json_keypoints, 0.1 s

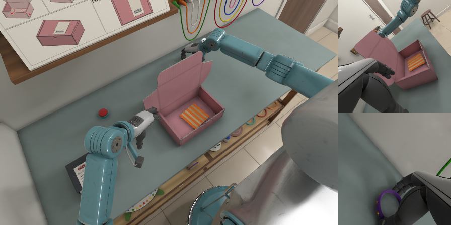R 719 -229 816, 2 0 -100, 98 18 2, 67, tips 15 5 125, 21 87 126, 4 88 125. L 458 170 944, 7 -15 -99, -42 89 -17, 96, tips 15 13 123, 21 -105 124, 4 -106 125. Base. Camera 175 276 1547, 43 -29 -86, -58 -81 -2
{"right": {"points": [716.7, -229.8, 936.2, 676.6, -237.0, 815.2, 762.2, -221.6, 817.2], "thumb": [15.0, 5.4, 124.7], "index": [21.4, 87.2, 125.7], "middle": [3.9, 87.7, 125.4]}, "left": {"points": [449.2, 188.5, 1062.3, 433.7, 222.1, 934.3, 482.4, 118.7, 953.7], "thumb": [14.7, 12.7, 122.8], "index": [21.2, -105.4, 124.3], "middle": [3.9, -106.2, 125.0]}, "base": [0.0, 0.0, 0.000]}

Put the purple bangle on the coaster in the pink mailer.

{"right": {"points": [716.7, -229.9, 940.2, 684.0, -235.6, 819.4, 754.8, -222.9, 821.1], "thumb": [15.1, 14.9, 125.0], "index": [21.1, 80.5, 125.7], "middle": [4.0, 83.7, 125.0]}, "left": {"thumb": [14.8, 12.9, 122.9], "index": [21.1, -105.4, 124.3], "middle": [3.9, -106.4, 124.9]}, "base": [-0.1, 0.0, 0.000]}
